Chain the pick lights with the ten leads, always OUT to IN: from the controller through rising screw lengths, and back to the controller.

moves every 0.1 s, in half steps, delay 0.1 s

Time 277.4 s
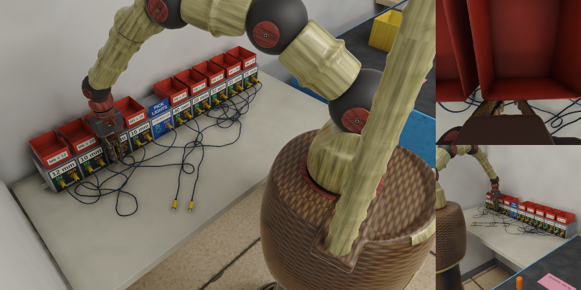C542 R413709466500600500574500567016e481565431

hold
hold
hold
hold
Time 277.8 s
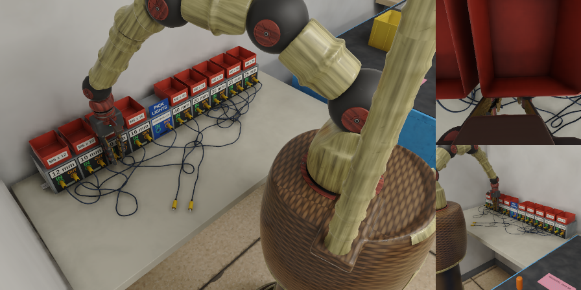C542 R413708465499600500574500567026e481564431

hold
R510474493500498500500
R519454483500492500500
R534450470500472500500
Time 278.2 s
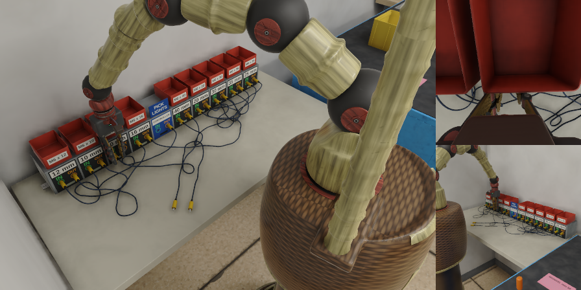C542 R414706464499600500574500568026e481563430

R554468457500448498500
R569484446500420498500
R579496439500400500500
R584504435500390498500
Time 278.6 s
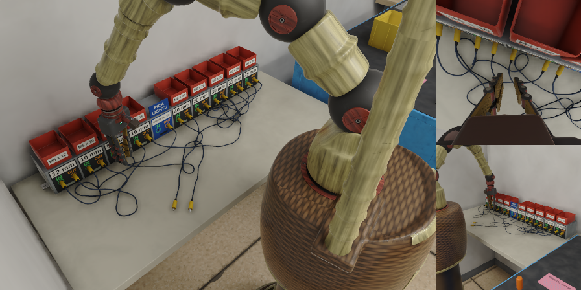C542 R425700455499600501538500592026e486551426

R588504435500386498500
R588504433500384498500
R588504433500384498500
R588504433500384498500
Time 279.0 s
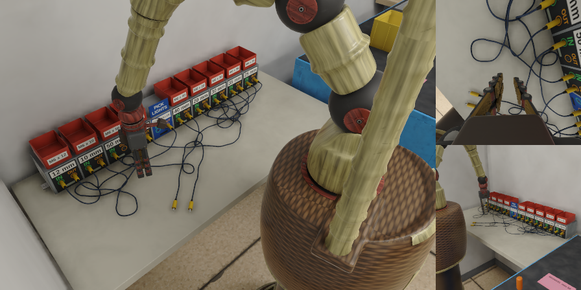C542 R443702441500600501459499591026e491542420

R588504435500386498500
R583502439500394498500
R571502446500408498500
R554500461498432498500
